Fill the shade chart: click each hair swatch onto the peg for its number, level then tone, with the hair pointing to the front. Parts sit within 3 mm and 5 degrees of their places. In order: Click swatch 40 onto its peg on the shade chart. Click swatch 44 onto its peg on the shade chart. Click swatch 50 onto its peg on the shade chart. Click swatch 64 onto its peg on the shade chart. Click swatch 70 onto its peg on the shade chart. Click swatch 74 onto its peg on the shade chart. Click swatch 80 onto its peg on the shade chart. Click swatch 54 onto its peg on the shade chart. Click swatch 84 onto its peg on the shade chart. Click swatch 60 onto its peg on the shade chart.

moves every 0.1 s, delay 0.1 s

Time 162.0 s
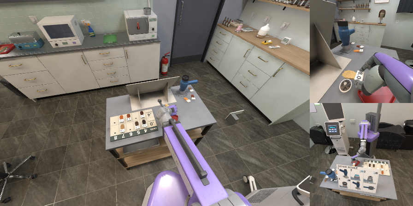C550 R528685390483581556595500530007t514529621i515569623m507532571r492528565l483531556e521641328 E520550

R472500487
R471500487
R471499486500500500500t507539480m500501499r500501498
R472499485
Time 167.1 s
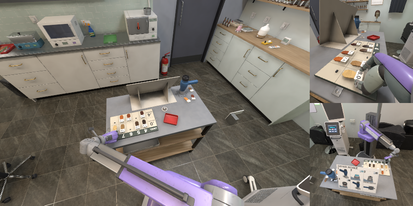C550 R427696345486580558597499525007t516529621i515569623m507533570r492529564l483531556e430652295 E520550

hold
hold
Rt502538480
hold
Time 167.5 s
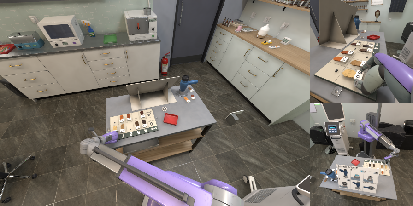C550 R427697345485580558597499525007t518529621i515569623m507533570r492529564l483531556e430653295 E520550

hold
R501500501
R500497501
R500497500500499499500
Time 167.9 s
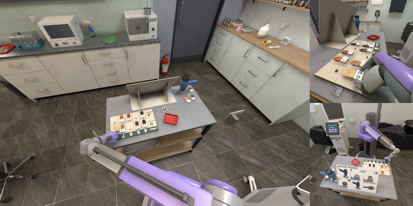C550 R427697345485580558597499525007t518529621i515569623m507533570r492529564l483531556e430652295 E520550

R501498499501497497500
hold
R501500499
R501502500
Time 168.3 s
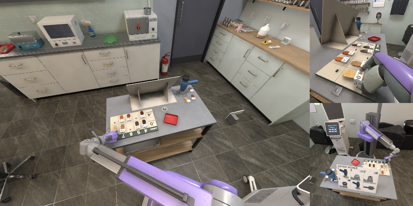C550 R427696344486580558596496528007t516529621i515569623m507533570r492529564l483531556e431652294 E520550

R501503500
R501503500
R501504500t503538481
hold
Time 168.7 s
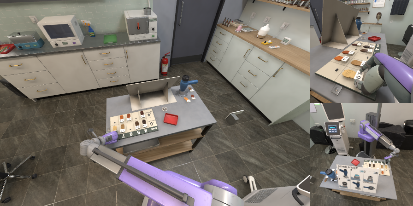C550 R427697344486580558596496528007t516529621i515569623m507533570r492529564l483531556e431653294 E520550

hold
R501504501
R501507501
R501508501
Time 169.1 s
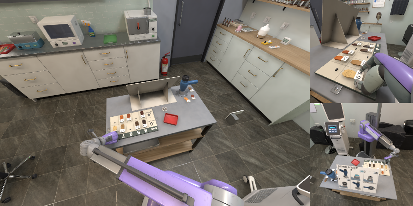C550 R427698344486580558596496528007t517529622i515569623m507533570r492529564l483531556e430654294 E520550

R501510501
R501510501t500538480
R501510501t503539479
R501510502
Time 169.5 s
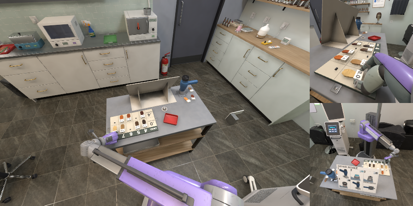C550 R426699344486580559596496528007t519529621i516569623m507533570r492529564l483531556e430655294 E520550

R501509502499500500500
R501505503
R501501503
R501497502
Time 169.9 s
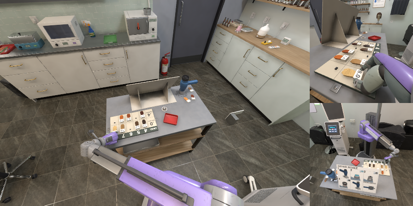C550 R426699344486579559596496528007t520529621i516569623m507533570r492529564l483531556e430656294 E520550

R501495502
hold
R502497501
hold
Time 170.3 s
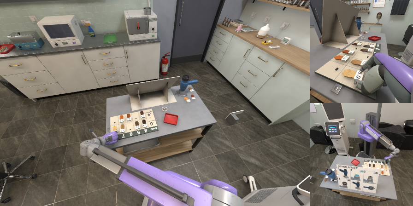C550 R427698344486580558596496528007t517529621i515569623m507533570r492529564l483531556e431654294 E520550

hold
R501499500
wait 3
R501499500
Rt505539479i508458482
hold
hold
Rt503529487i505469490
Rt501509497i501491498r500500499
Rt499500500i499500500r500500499
Rt499499500i498500500r499500500
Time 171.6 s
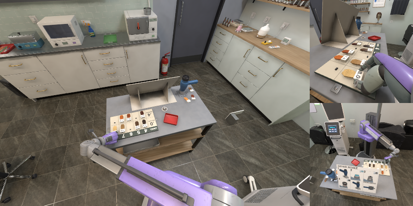C550 R427698344486580558596497528008t518529622i518570623m507533570r492529564l483531556e431654294 E520550

Ri499500500r499500500
Rt500500499i499500500r500500499
Rt500498500i499503500r500500499
Rt500496499i499504499
Rt500497500i500502500
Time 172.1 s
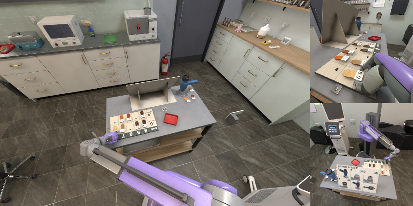C550 R427698344486580558596496528013t517525622i515573623m507533570r492529564l483531556e430654294 E520550

Rt499497500m500500504r500500503l500500502
Ri501499500m500501506l500499506
Ri500498500m499502511r499501509l500500510
Rt499500501i500498500m499501506l500501510
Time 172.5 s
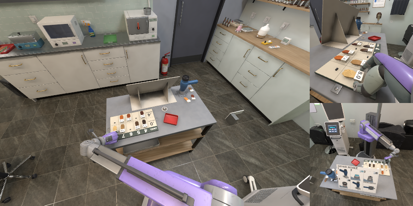C550 R427698344486580558596496528017t516522621i515574623m507533575r492529567l483531560e430654294 E520550

Rm500500507
Rm500501506r500501503l500501505
Rm500502506r500501503l500501502
R502492501t499500500m500501503l500501502
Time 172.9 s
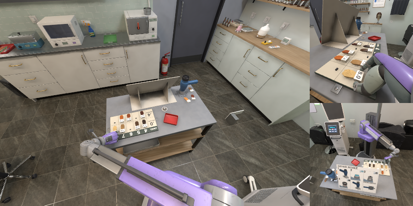C550 R427698344486580558596496528017t516522622i515573623m507534584r492530576l482531568e430654294 E520550

R503481502m500501502l500501502
R514473507500501500500m500501501
R529473515500502500500t500501500i500499500
R543479522500502500500t500498500i500502500
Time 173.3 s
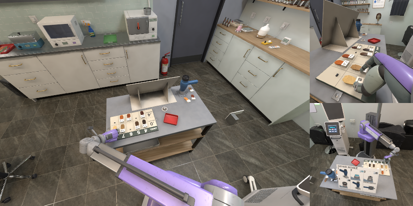C550 R430690346486580558596496527017t515522622i515573623m507536586r491531578l482532570e432649295 E520550

R550487525500503500500t500496500i500505500
R552492526500503500500
R553496526500503500500
R553498526501503500500
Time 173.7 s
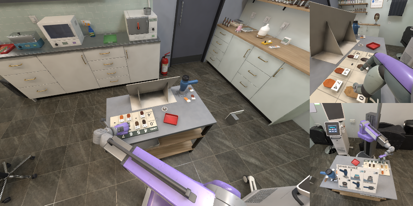C550 R449686355488581558597497524023t515519622i515577623m507536587r491531578l482532570e448643302 E520550

R553500527501503500500
R552500526500504500500
R552500526500504500500
R553500526500504500500
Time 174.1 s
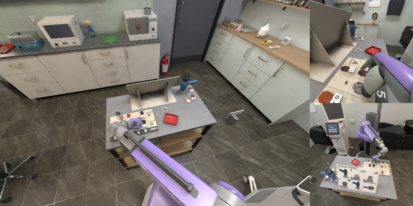C550 R470686366490581558598497520024t515518622i515577623m507536587r491531578l482532570e465643310 E520550

R553500526500503500500
R553500526500503500500
R553500526500503500500
R553500526501504500500
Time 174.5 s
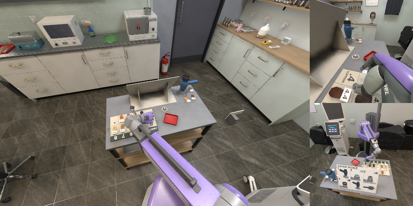C550 R491686376492581559599498516024t515518622i515577623m507536587r491531578l482532570e481643319 E520550

R552500526501504500500
R552500526500504500500
R552500526500504500500
R553500526500504500500
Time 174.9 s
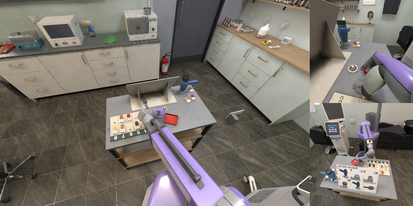C550 R511686387495581559599498511024t515518622i515577623m507536587r491531578l482532570e497643328 E520550

R553500526500503500500
R553500527500503500500
R552500527501503500500
R552500526501504500500
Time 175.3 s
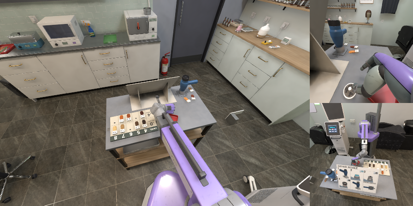C550 R532686397497581558600499507024t515518622i515577623m507536587r491531578l482532570e512643338 E520550

R553499526500504500500
R552499526500504500500
R552500526501503500500
R552500526501503500500
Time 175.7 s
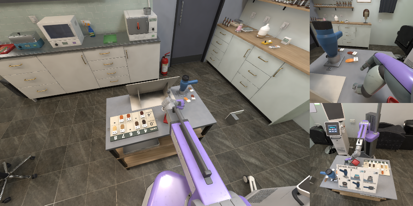C550 R553687408499581558600500502024t515518622i515577623m507536587r491531578l482532570e528643349 E520550

R552500526500503500500
R551500526500503500500
R551500526500503500500
R546501523501503500500
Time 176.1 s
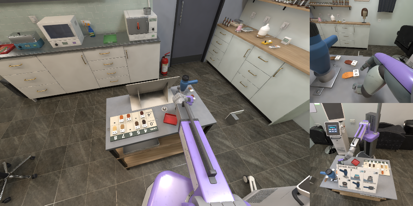C550 R573687418501581558600500499024t515518622i515577623m507536587r491531578l482532570e544643360 E520550

R539502520
R528503514
R519504509500501500500
R511503504
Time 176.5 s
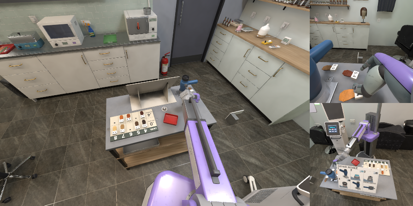C550 R587688425502581559600500497024t515518622i515577623m507536587r491531578l482532570e556644368 E520550

R505501502
hold
hold
hold
hold
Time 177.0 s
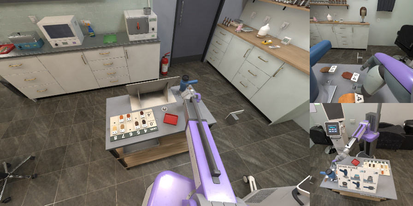C550 R589689426502581558600500496024t515518622i515577623m507536587r491531578l482532570e558645370 E520550

hold
R500498498
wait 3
R504504504
R508510509
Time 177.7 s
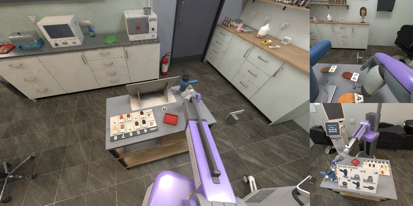C550 R589689426502581558600500496024t515518622i515577623m507536587r491531578l482532570e558645370 E520550

R511515513500501500500
R510516512t500503500i500503500
R507516508i500499500
R504515502i500499500
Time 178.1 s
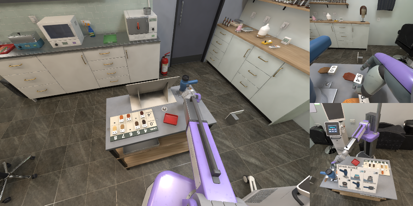C550 R592695431503581558600500495023t515520622i515578623m507536587r491531578l482532570e561650375 E520550

R502512499i500499500
R501508499
R500504499
hold
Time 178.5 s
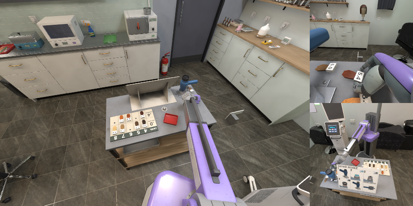C550 R593700431503581558600500495021t515521622i515577623m507536587r491531578l482532570e561655376 E520550

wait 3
Rt500504499
R501499499t501517495i501487499m500499497r500499497l501499498
Rt500499500i500501500m499500500r500501500l500500501
Rt500496501i500501500m500500501
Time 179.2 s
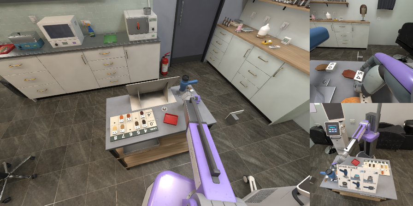C550 R592700431503581558600500495014t515527621i515575623m507536586r491531578l482532570e561655376 E520550

Rt500507499i501486498m500500501r500500499l500500501
Rt503526491i504467492m500499496r500499496l501500497
Rt505539481i507456483m500498496l502499496
Rt505539480m500498496r500499496l502500496
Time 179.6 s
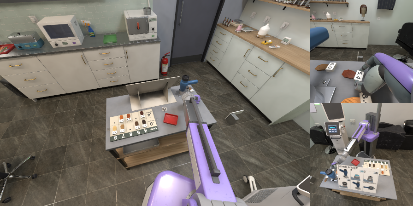C550 R593700431503581558600500495010t515527621i516569623m506536586r492531577l482532569e561655376 E520550

Ri507460482m500498496r500499496l502500496
Ri507459482m500498496r500499496l501500496
Rm500499496r500499496l501499496
Rm500499496r500499496l501499496
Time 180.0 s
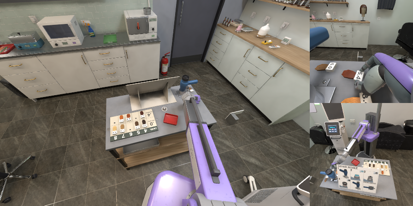C550 R593700431503581558600500495008t515528621i515568623m506533580r492530572l483531563e561655376 E520550

Rm500499496r500499496l501500496
R500492499m500499496r500499496
R500481499m501499496r500500496l500500498
R495470494501499500500
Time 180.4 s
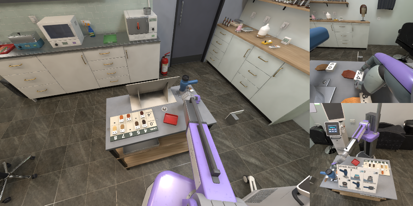C550 R593699431503581558600500495007t515528621i516568623m507532576r492529568l484531559e561654376 E520550

R485462486501498500500t506538479m500500497r500500496l500500499
R472465477500497500500
R461478470500497500500
R454492467500497500500t506538480m500501498
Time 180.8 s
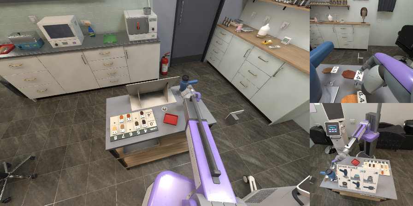C550 R587687427501581559600500497007t515528621i516568623m507532572r492529565l483531557e557644370 E520550

R450498467500497500500
R448500470500496500500
R447500472500496500500
R446500474500496501500
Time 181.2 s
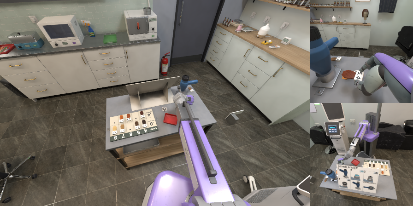C550 R568685414499581559600500502007t515528621i516568623m507533570r492529564l483531556e542642357 E520550

R445500476500496501500
R444500477500496501500
R444500479500496500500
R443500480500496500500
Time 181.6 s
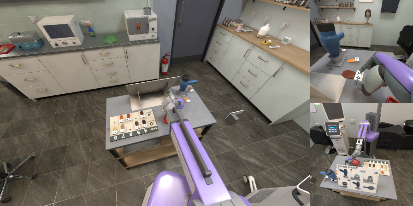C550 R546685405496581559600500507007t515528621i516568623m507533570r492529564l483531556e526641346 E520550

R443500480500496501500
R444500480500496501500
R443500480500496501500
R443500480500496500500
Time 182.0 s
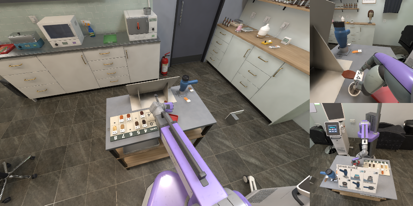C550 R523685397493580559599500512007t515528621i516568623m507533570r492529564l483531556e509641338 E520550

R444500480500496501500
R443500480500496501500
R443499480499496501500
R443500480499496500500
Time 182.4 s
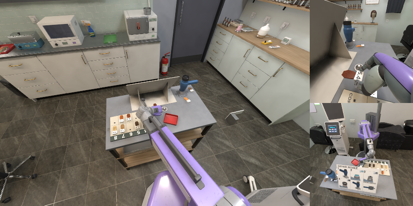C550 R501685389490580559599500517007t515528621i516568623m507533570r492529564l483531556e492642331 E520550

R443500480500496500500
R444502480500496501500t507538479i507459482
R445505481500496501500
R453512484500497501500
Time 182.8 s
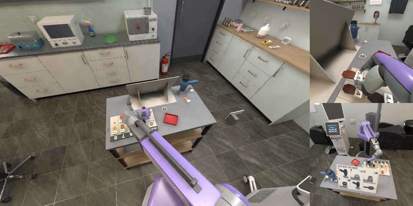C550 R478685382488580558598500521007t515528621i516568623m507533570r492529564l483531556e474642325 E520550

R465519488500497501500
R480522493
R492519496
R498513499
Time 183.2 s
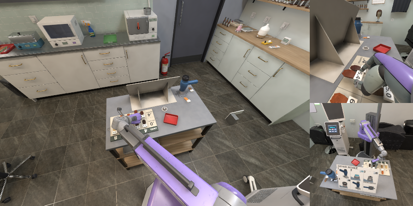C550 R464692377485580558597500524007t517528621i515568623m507533570r492529564l483531556e463648321 E520550

hold
hold
hold
hold
Rt503538480
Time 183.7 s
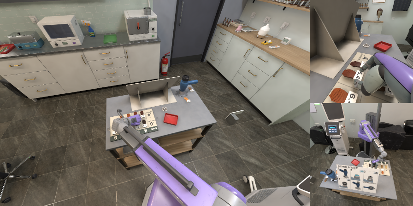C550 R463695376485580558597501525007t517528621i515568623m507533570r492529564l483531556e462650321 E520550

hold
hold
hold
hold
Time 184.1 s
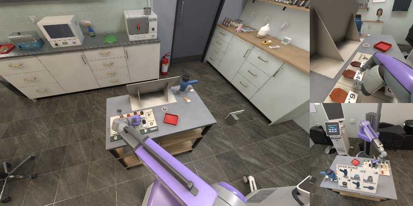C550 R463695376485580558597501525007t516528621i515568623m507533570r492529564l483531556e462650321 E520550

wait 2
R501501500501499498500
R501502499501498497500
R500503499
R500503500
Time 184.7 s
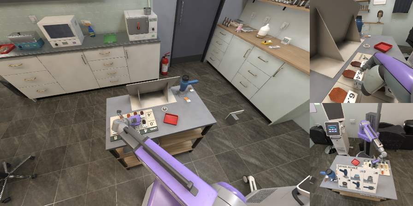C550 R463696376486580558596498526007t516528621i515568623m507533570r492529564l483531556e462652320 E520550

R501503500
R501503500
R501502500
hold
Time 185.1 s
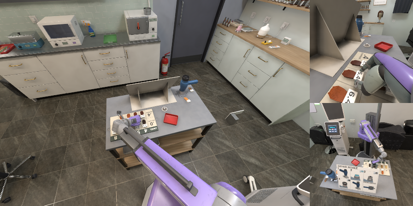C550 R463697376486580558596498527007t516528621i515568623m507533570r492529564l483531556e462653320 E520550

hold
R501503500
R501506500
R501507500t503538480i508458482
R501509500
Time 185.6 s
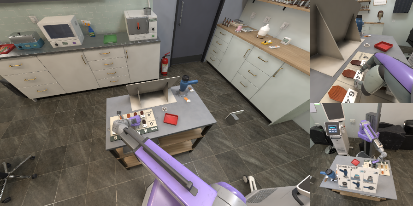C550 R463698377486580559596498527007t517528621i515568623m507533570r492529564l483531556e462654321 E520550

R501510500
R501510501t503538480
hold
R501508502
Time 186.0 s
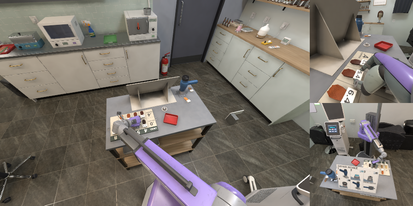C550 R462699377486579559596497527007t519529621i516568623m507533570r492529564l483531556e461655321 E520550

R501504502
R501500502
R502497502499500500500
R502495501
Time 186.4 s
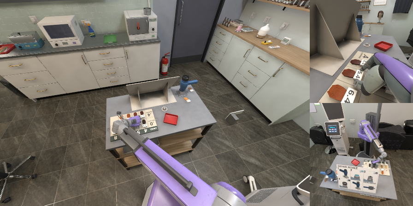C550 R462698376486580559596497527007t518529621i515569623m507533570r492529564l483531556e461654320 E520550

hold
hold
R502497500
hold
hold
R501499500
Rt506538480i508458482
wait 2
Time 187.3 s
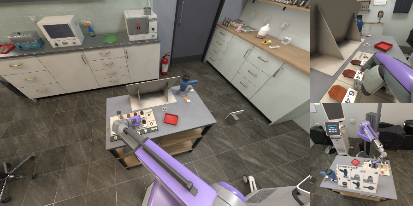C550 R463698376486580558596497527007t517529621i515569623m507533570r492529564l483531556e462653320 E520550

R501499500
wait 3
Rt503528488i505469490
Rt501509498i501491499r500500499
Rt500499500i499500500r500500499
Ri498501500r499500500
Ri499501500r499500500
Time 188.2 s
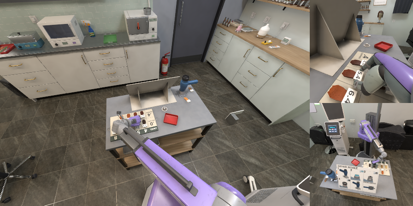C550 R463698376486580558596497527010t517526622i515570623m507533570r492529564l483531556e462653320 E520550

Rt500500499r500500499
Rt500498500i499503500r500500499
Rt500497499
Ri500502500
Rt500497500m500500503r500500503l500500502
Rt499498501i500499500m500501510r500501506l500500508
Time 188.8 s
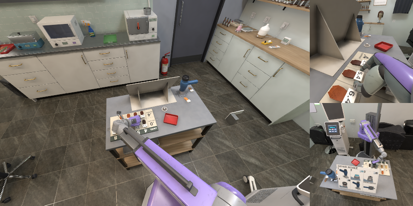C550 R463698376486580558596497527015t517523621i515574623m507533570r492528565l483531556e462653320 E520550

Rt499499501i500499500m500501507l500500506
Rm499502510r499502509l500501509
Rm499502507
Rm499502507r499502506
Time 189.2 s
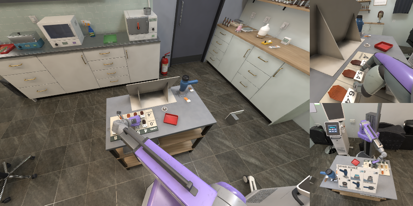C550 R463698376486580558596497527017t516522622i515573623m507534581r492530574l483531565e462653320 E520550

Rm500501503l500501502
Rm500501503l500501502
Rl500501502
R502492500l500501502
R503480501l500500502
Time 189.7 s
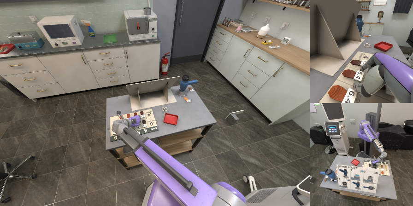C550 R463698376486580558596497527018t516522622i515573623m506536587r491532578l482532569e462653320 E520550

R515473505500499500500
R531472510t499502501i500499500l500500501
R546479515500498501500t499499501i500502500
R552487518500498501500t499496500i500505500
